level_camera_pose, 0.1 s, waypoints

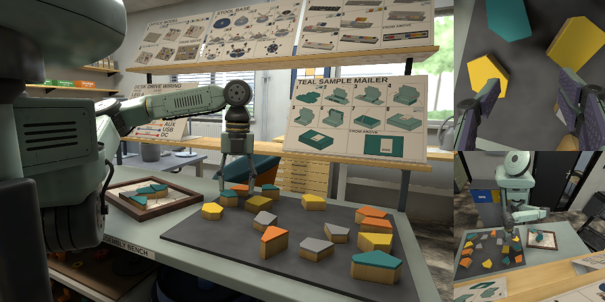R 28 219 671, -1 100 0, 100 1 -7, 67. Base. Camera 310, 0 18 98, 100 -1 0
R507555418499600500600501493067 B500500500

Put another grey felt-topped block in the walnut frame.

R524555409500600500584500445067
